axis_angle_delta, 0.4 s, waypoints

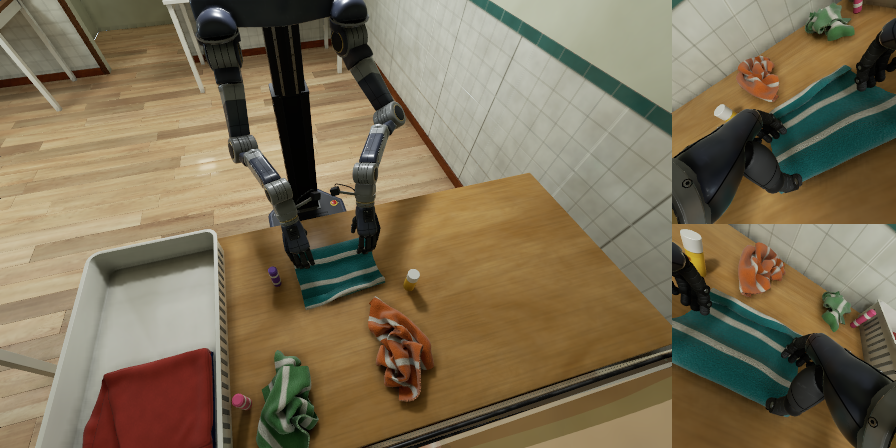R 626 -86 873, -6 17 -98, 100 -1 -6, 68, tips 15 6 125, 21 88 125, 4 88 126, -13 88 122, -27 89 109. L 625 87 874, -6 -17 -98, -100 0 6, 68, tips 15 -5 124, 21 -88 125, 4 -89 125, -12 -88 122, -28 -90 109. Base. Camera 1154 -122 1733, -58 15 -80, 26 96 -1

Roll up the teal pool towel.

right position: -1.7 0.0 -0.7; rotation: -0.06 1.00 0.00 2.3; gripper: 6.8; thumb: 0.0 -0.1 0.0; index: 0.0 0.0 0.0; ring: 0.0 0.0 0.0; little: 0.0 0.2 -0.1
left position: -1.6 0.0 -0.7; rotation: -0.01 1.00 0.00 2.7; gripper: 6.8; thumb: 0.0 0.1 0.0; index: 0.0 0.0 0.0; ring: 0.0 0.0 0.0; little: 0.0 -0.1 0.0
